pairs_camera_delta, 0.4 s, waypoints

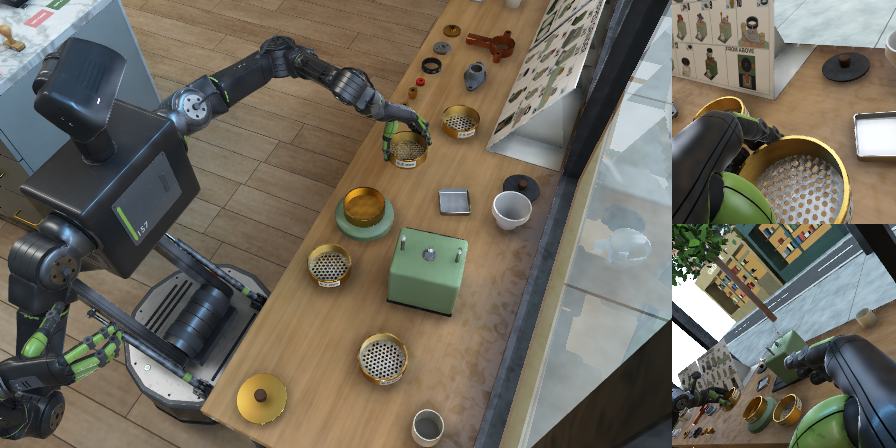R -411 157 883, 41 -68 61, 91 27 -31, 96, tips 15 -12 123, 21 106 124, 4 106 125, -13 107 122, -28 104 102. L 173 -186 1322, 22 77 60, -91 38 -15, 95, tips 17 8 123, 22 -104 125, 4 -100 125, -15 -93 122, -28 -94 108. Base. Camera 1085, -5 -57 -82

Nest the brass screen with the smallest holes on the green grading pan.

R: position x=+0 y=+0 z=+0 thumb thumb_x=+0 thumb_y=+0 thumb_z=+0 index index_x=+0 index_y=+0 index_z=+0 ring ring_x=+0 ring_y=+0 ring_z=+0 | L: position x=-82 y=+32 z=-75 rotation rx=+0.9 ry=+10.4 rz=+14.6 grip=-15 thumb thumb_x=-5 thumb_y=-17 thumb_z=+0 index index_x=+0 index_y=+15 index_z=+3 middle middle_x=+1 middle_y=+15 middle_z=+0 ring ring_x=+2 ring_y=+12 ring_z=+0 little little_x=+0 little_y=-2 little_z=+0 | base forward=+0 left=+0 turn_left=+0.0
